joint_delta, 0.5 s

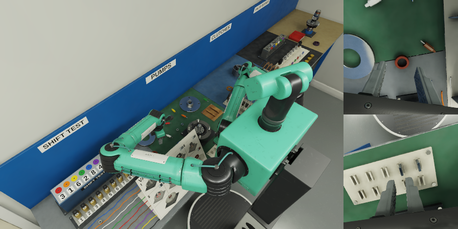R joints 68 34 -124 131 -136 72 -66, 278 -132 62, 0 0 -100, 6 100 0, 16. L joints 83 33 -109 101 -101 69 -38, 546 134 140, 0 0 -100, -94 34 0, 45. Torso joints 837. Base. Camera -68 572 1273, 47 -42 -77, -69 -73 -2

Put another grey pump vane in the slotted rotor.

R473479473466462479470500 B500500500
